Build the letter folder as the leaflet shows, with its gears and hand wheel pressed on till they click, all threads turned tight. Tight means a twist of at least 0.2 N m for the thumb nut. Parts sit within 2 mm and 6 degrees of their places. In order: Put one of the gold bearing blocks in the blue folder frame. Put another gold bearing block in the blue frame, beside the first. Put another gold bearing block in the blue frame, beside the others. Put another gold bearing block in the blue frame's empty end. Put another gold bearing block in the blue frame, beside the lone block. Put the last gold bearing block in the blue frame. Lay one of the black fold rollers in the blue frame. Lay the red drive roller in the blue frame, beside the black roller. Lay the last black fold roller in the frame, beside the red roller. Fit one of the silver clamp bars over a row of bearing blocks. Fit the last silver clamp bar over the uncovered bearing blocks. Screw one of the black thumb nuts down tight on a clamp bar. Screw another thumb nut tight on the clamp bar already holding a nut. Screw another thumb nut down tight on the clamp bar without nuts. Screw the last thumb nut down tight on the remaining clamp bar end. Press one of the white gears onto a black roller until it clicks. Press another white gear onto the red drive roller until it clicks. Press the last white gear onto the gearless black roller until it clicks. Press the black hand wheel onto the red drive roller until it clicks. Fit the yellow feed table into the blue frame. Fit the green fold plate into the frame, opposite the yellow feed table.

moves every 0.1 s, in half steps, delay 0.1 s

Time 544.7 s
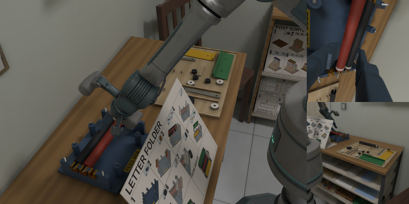C540 R454668418451582531424443531039e553548408

R507480514499500503497
R512468533
R521472565496500505500
R530494593496500505500
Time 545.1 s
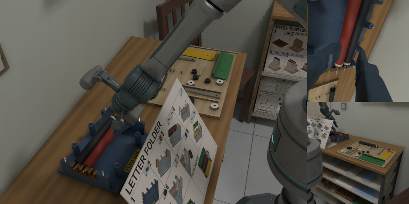C540 R456664424449581530426441532036e556545411

R535510614493498504500
R537516617489496502500
R538518612487494502500
R535518603485494503500
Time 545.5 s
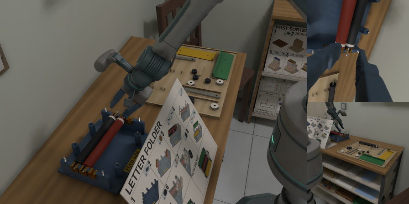C540 R462667447447581523426442534036e559542426

R532518593484494501500
R531518586484494496500
R530516582486494496500
R529516583488494495500
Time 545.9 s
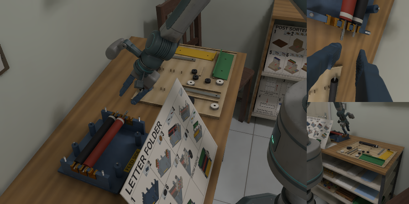C540 R468671465447584512424447537036e560543440

R529516582487492493500
R530516581488492490500
R534516593488492486500
R539520606491494482500
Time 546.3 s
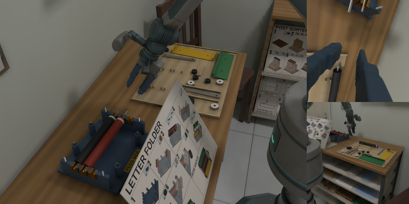C540 R473674482453588502418455536036e562547453

R541522620496494478500
R543524623501494473500
R543522623507498471500
R542522621510502472500
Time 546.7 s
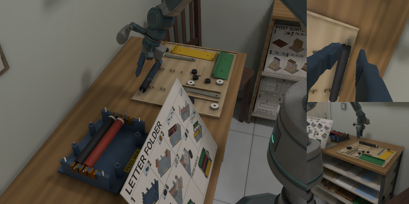C540 R482680507469595499410471533036e562556466

R537526606512504478500
R529532587510504483500
R519536557508504488500
R511534532503502492500
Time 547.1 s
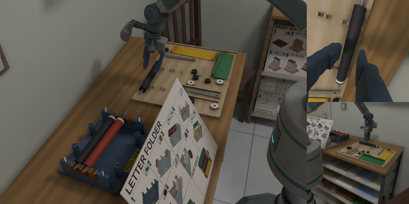C540 R488686526482598505408482535036e560566475

R504522509
R502508499
hold
hold
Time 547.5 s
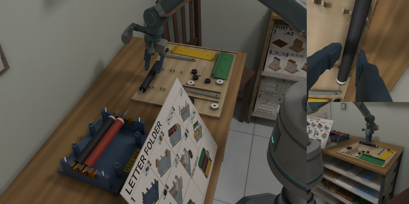C540 R489690527484599506408483535036e559569476

R499498498
hold
R498500496
R498504494
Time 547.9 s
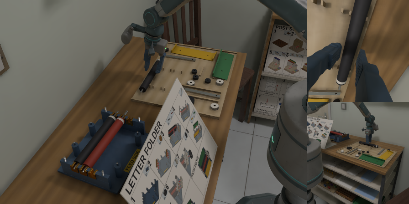C540 R488690527484598506408483535036e559569476

R498516494
R500524496
R501526497
R501520497
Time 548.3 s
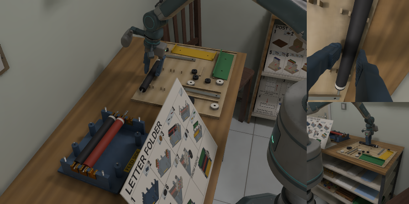C540 R488694527484599506408483535036e558571476

hold
hold
hold
hold
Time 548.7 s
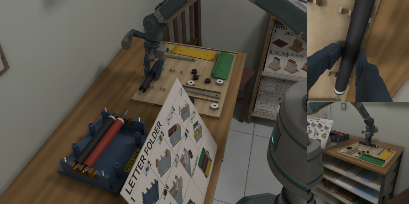C540 R488696527484598506408483535036e557573477

hold
R500496496
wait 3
R501498497500500500482
hold
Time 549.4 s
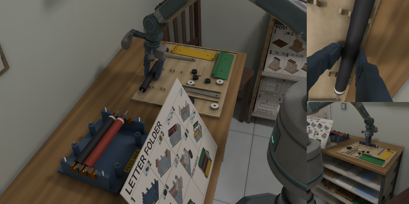C540 R488696527484598506408483535036e557573477

hold
hold
hold
hold
R499486498
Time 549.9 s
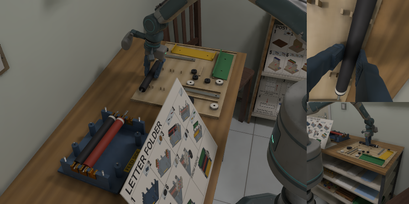C540 R488696526484599506408483535029e557573477

R499468498
R498442494502500504500
R496422486500500506500
R492414464498500512500
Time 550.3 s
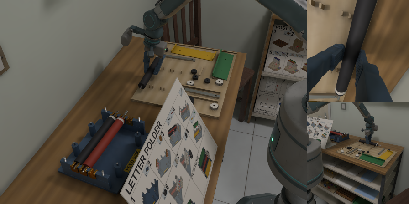C540 R487689526482598506408481535029e559569476

R480426428493498518500
R470446393489498524500
R463466374487498525500
R462476368488500527500
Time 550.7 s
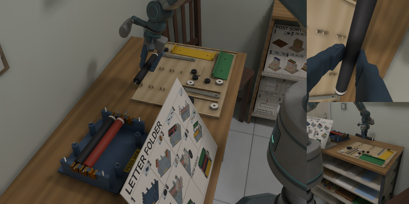C540 R482676507467594500412469535029e563553466

R462480368490502526500
R464480369495506524500
R464482369502508519500
R466482372508508516500
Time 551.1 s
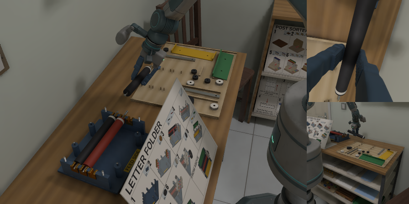C540 R475673485453588499419457539029e563547457

R468482377510508511500
R470484385511508508500
R472486393512506505500
R476488396511504503500
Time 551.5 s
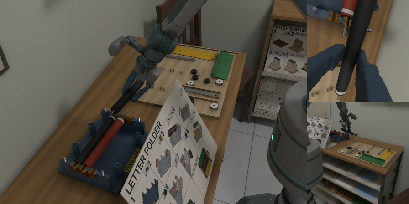C540 R467670461447584508425448541029e561543441

R476486394512504500500
R475484385510504497500
R472486379508504493500
R471490372505502492500
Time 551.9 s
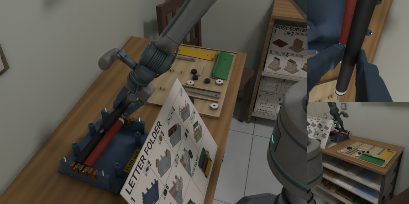C540 R461668437448584517426446539029e558542423

R475504384503500493500
R481520417500498496500
R489532448499498494500
R496538474
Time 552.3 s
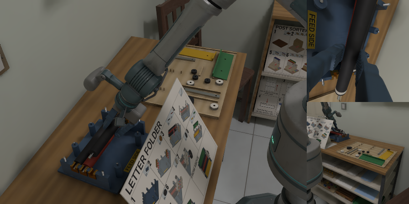C540 R456671417452586518423449538029e554548412

R500528488499498498500
R503512498499500498500
hold
R505496501500500500500
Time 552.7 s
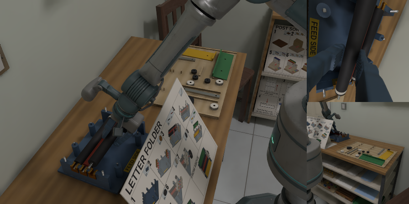C540 R455676416453587518422450538029e551550411

hold
hold
R504508502
R504518502498500501500
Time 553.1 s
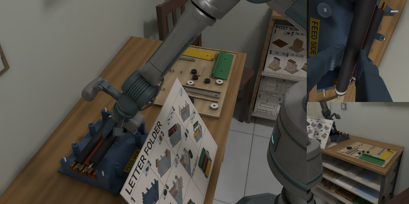C540 R456676416453587518422450537029e551550411

R505518504
R504508507
R507506508
R508508505
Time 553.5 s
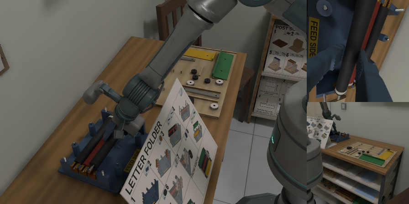C540 R456680417453587517422450538029e550552412

R505512501504500500500
R504514500506498499500
R503512498504500500500
R502506499502502499500
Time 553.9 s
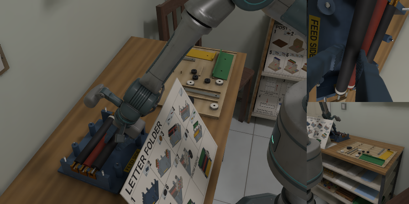C540 R456683417453586519422450536029e548554411

hold
hold
R502504499
hold
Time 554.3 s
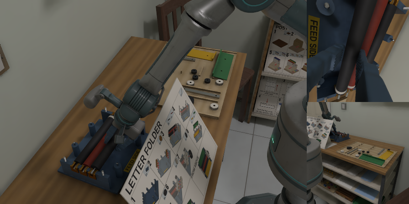C540 R456683417454586520422450537029e548555410

hold
hold
R502488499
R501472497496498500500
R501458497
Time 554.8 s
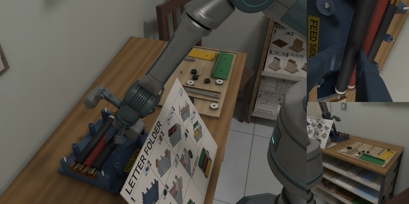C540 R456682417454587521421450536029e549554410

R502454496493500504500
R502468496
hold
hold
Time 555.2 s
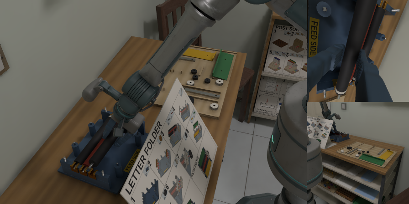C540 R456676416453586518422450538029e551551411

hold
hold
R505494501
R507496503
hold
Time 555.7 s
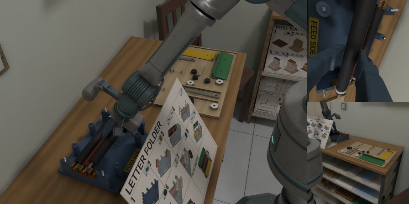C540 R456676416453586518422450538029e551551411

R505496504
hold
hold
R504506500502502499500
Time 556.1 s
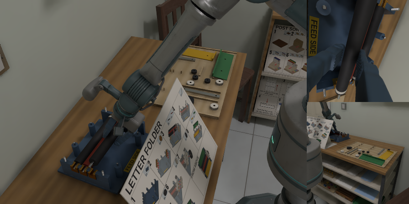C540 R456676417453586518422450538029e551550412

R502516499503502498500
R503518501504502500500
R502510503
R508506505500500500500
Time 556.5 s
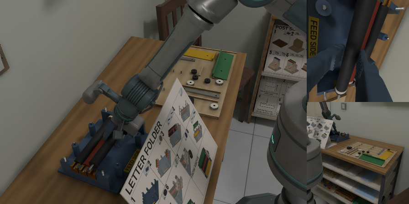C540 R456680417454586520422450538029e549553410

R508508505
R507512503503498498500
R504514500506498499500
R501510497
